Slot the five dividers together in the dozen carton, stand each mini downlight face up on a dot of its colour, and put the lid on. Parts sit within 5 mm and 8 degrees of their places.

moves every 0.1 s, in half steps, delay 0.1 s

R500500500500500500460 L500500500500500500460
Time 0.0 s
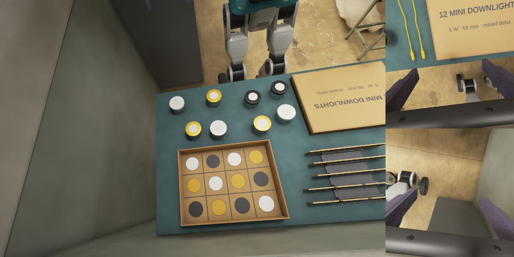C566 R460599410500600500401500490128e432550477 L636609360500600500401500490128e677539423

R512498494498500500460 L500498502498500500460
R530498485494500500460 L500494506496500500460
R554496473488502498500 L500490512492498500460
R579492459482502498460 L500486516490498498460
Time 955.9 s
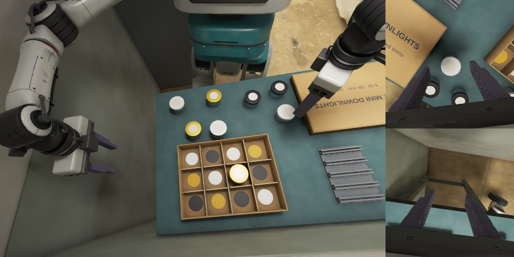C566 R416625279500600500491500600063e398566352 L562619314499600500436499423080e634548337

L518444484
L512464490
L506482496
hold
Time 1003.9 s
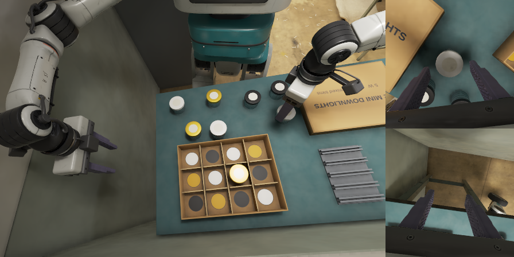C566 R416625279500600500491500600063e398566351 L555641320500600499436500423080e626551327

hold
hold
L506484498
L512466492
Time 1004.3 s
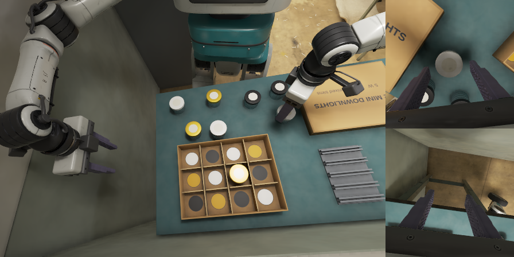C566 R416625279500600500491500600063e398566352 L555641320500600500436500423080e626551327

L518446486
L524430480
L528414476
L532406473
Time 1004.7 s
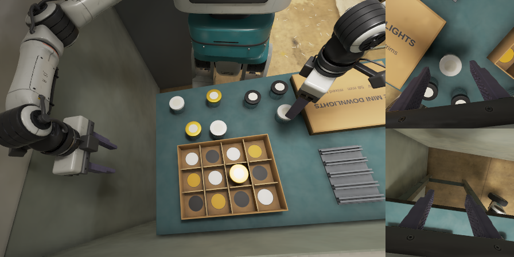C566 R416625279500600500491500600063e398566352 L559627316500600500436500423080e631549333

L530412475
L526426480
L518446484
L512464490
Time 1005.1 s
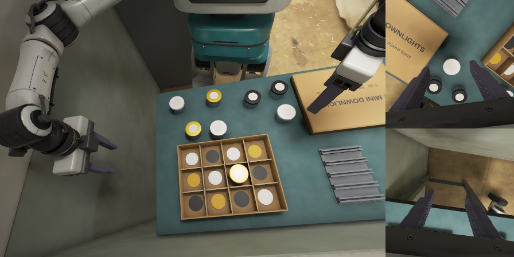C566 R416625279500600500491500600063e398566352 L565609311499600500436500423080e635548339

L506482494
L502494498e498490502
hold
hold
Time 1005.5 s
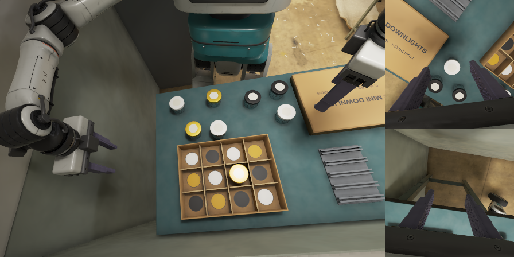C566 R416625279500600500491500600063e398566352 L566606310500600500436500423080e635546340

L494516504
L486534510
L478554518
L470570525
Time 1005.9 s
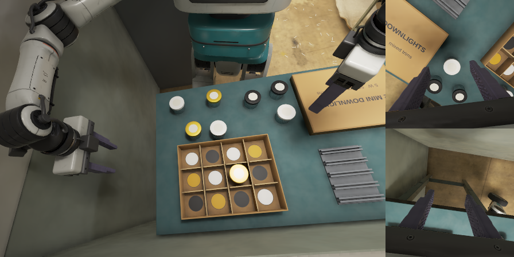C566 R416625279500600500491500600063e398566352 L564611312500600500436500423080e634547339

L466584529
L464592529e475506464
L470586525e475504466
L480574518
